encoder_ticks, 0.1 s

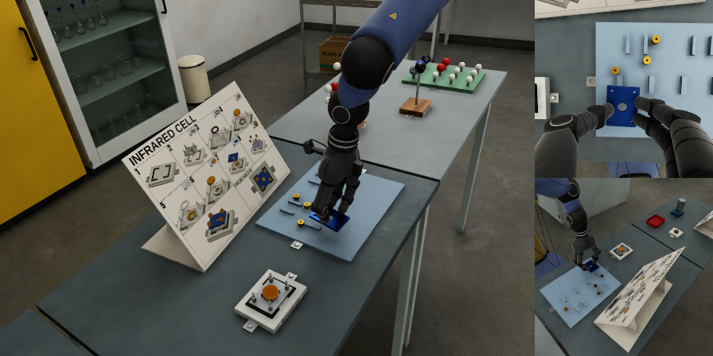R joints 117 11 -127 101 -54 12 -84, 788 27 66, 15 0 -99, -14 -99 -2, 32, tips 0 -28 176, 15 27 178, -15 26 178. Torso joints 623. Camera 490 718 684, 46 -69 -57, -86 -49 -10
3385,2172,602,3199,1430,2185,1096,32,0,-28,176,15,27,178,-15,26,178,623

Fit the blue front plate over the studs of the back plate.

3385,2195,624,3242,1445,2102,1191,17,0,-13,171,15,16,174,-15,14,175,623
